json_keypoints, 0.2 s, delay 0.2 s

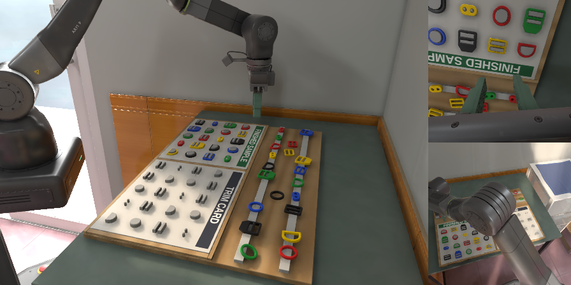R 687 53 95, 0 0 -100, 21 98 0, 38. Camera 430 -854 439, 13 89 -43, 99 -15 -2
{"arm": {"points": [687.7, 53.1, 214.8, 681.2, 24.4, 94.9, 693.3, 81.4, 94.7]}}

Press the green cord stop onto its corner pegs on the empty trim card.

{"arm": {"points": [744.5, 7.3, 186.2, 737.5, -21.0, 66.2, 751.0, 35.6, 66.2]}}
